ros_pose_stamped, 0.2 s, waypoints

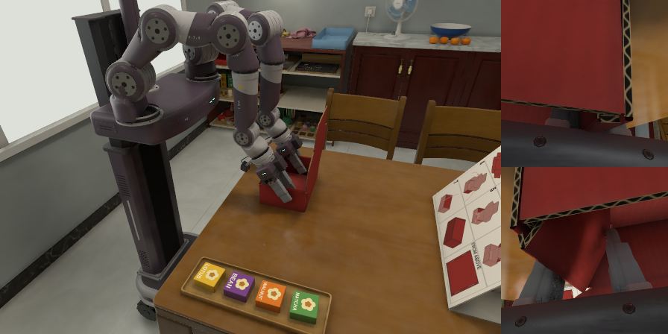R 470 -87 843, 58 1 -81, -1 100 0, 42. L 470 103 818, 56 2 -82, -1 100 2, 14. Base. Camera 660 -858 1432, -32 79 -53, 93 36 -3
right_pose: {position: {x: 0.4699, y: -0.0874, z: 0.8428}, orientation: {x: -0.004, y: 0.952, z: 0.004, w: 0.306}}
right_gripper: {position: 0.0419}
left_pose: {position: {x: 0.4698, y: 0.1027, z: 0.8180}, orientation: {x: 0.000, y: 0.955, z: 0.011, w: 0.296}}
left_gripper: {position: 0.0138}
base: {forward: 0.0000, left: 0.0000, turn_left: 0.000}

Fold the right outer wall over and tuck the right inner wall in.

right_pose: {position: {x: 0.4747, y: -0.0882, z: 0.8289}, orientation: {x: -0.023, y: 0.951, z: -0.056, w: 0.304}}
right_gripper: {position: 0.0442}
left_pose: {position: {x: 0.4707, y: 0.1035, z: 0.8130}, orientation: {x: 0.004, y: 0.951, z: 0.011, w: 0.308}}
left_gripper: {position: 0.0107}
base: {forward: -0.0001, left: 0.0000, turn_left: 0.000}
